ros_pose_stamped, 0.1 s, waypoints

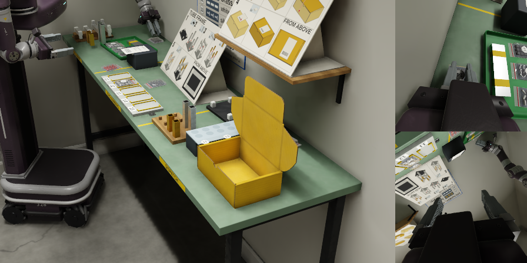R 235 -234 989, 69 72 -7, -67 68 31, 94. L 511 379 849, 41 -61 -67, -82 -57 1, 23. Base. Camera 923 -2142 1658, -7 87 -48, 100 8 0
right_pose: {position: {x: 0.2348, y: -0.2341, z: 0.9889}, orientation: {x: -0.176, y: 0.710, z: 0.362, w: 0.577}}
right_gripper: {position: 0.0940}
left_pose: {position: {x: 0.5108, y: 0.3788, z: 0.8490}, orientation: {x: 0.811, y: -0.424, z: 0.356, w: 0.191}}
left_gripper: {position: 0.0229}
base: {forward: 0.0000, left: 0.0000, turn_left: 0.000}

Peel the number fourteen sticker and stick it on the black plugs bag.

right_pose: {position: {x: 0.2349, y: -0.2344, z: 0.9888}, orientation: {x: -0.176, y: 0.710, z: 0.363, w: 0.578}}
left_pose: {position: {x: 0.5112, y: 0.3844, z: 0.8329}, orientation: {x: 0.810, y: -0.424, z: 0.357, w: 0.190}}
left_gripper: {position: 0.0204}
base: {forward: -0.0004, left: 0.0001, turn_left: 0.001}
